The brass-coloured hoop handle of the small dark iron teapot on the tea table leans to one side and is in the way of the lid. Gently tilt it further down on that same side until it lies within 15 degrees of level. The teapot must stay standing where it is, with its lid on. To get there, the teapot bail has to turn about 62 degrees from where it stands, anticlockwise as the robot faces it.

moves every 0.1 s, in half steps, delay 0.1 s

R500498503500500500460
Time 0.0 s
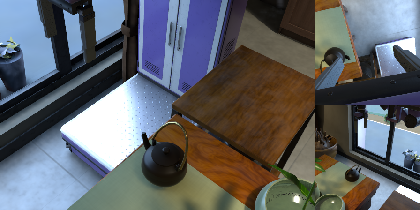C545 R461606397500600500423500564110e390559439

R510500501500490500460e505494497
R525504495500476500460e518480492
R545510491500468500460e531482479
R557516489500466500460
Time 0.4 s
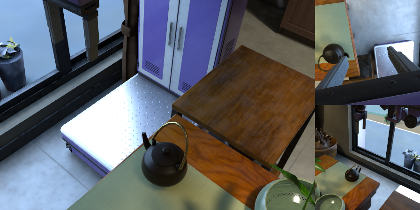C545 R465607396500600500416500554076e392557438

R566520485500464500469
R570524486498464499500
R573526486498466499500
R571528485500466500500
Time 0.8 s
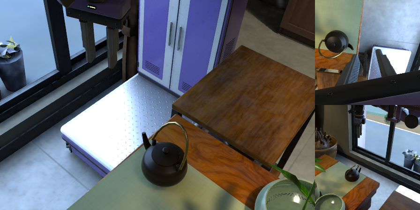C545 R479612393500600500404500529037e402560429

R570532486500466500500e558518463
R569534488498466499500e553518469
R566534488498464499500
R564538487498464499500
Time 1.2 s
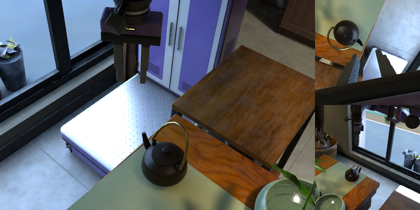C545 R495620389500600501400500503037e415564420

R561542487498466499500
R560544488498466499500
R557548489498466499500
R556550490498466499500e551528483
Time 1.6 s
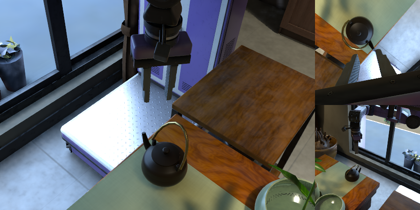C545 R509630386500600501403500476037e428571415

R550550491497466500500e549526486
R542544491497464500500e540526490
R531536495500464500500e529524494
R521526497498466499500e520518496
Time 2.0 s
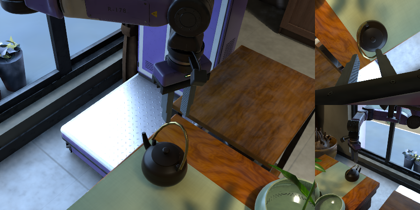C545 R519641383499600500413500450037e438577411

R511514499498476499500e510510498
R503502500500490500500e503502500
hold
hold
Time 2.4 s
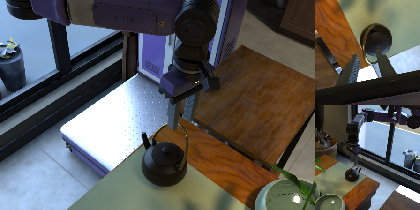C545 R522645383500600500422500438037e441580411

hold
hold
R497496503
R496494505
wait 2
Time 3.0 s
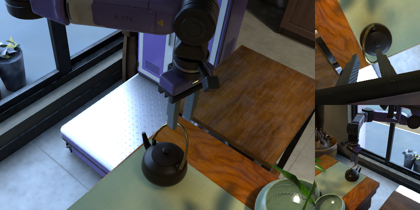C545 R521644383500600500421500438037e441580411

R499496502
hold
R500498503
R505514507498500499500
R508534509
R506538508
R503532505
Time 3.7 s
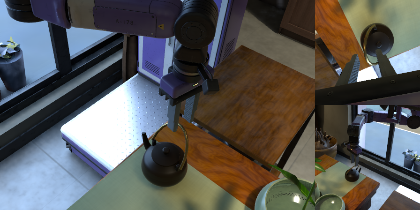C545 R522648384500600500421500438037e441582411

R500518506
hold
R499496502
R500496500500498500470
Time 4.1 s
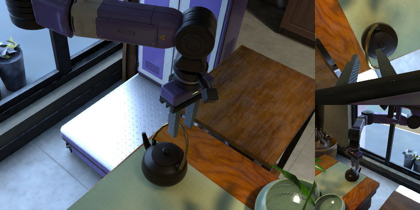C545 R523653385500600500421500438037e441585411

hold
hold
hold
hold
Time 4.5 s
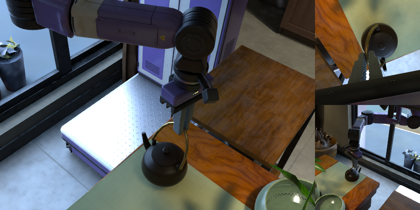C545 R523653384500600500422500438008e442585411

hold
R502500507
R506504511498500499496
R514510515500502500497e508500497
R515514516
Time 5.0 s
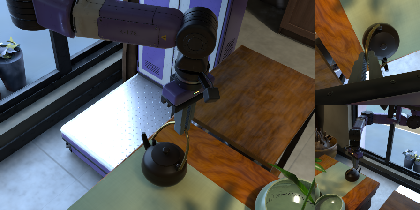C545 R524654386500600499422500438008e442586411

R517516517
R517518517
R517520514500498497509
R515522516
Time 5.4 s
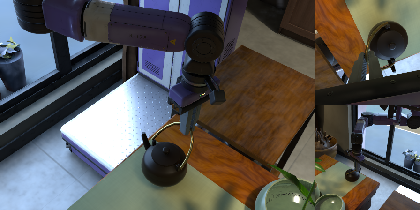C545 R528658389500600500421499438009e445587410

R512524513500500500500
R511524512500500500509
R508524509
R506526508
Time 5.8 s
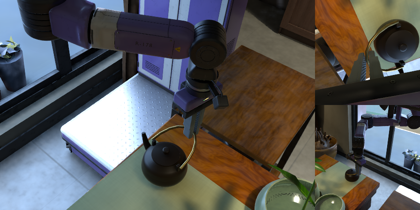C545 R531664391500600500422500438010e447591410

R505524507
R502520504e508506499
R500514503
R500508503
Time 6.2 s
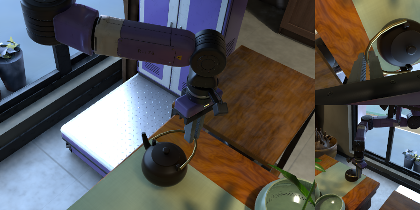C545 R532670392500600500422500438010e449594410

hold
hold
R499498502
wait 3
R499496502500500500524
hold
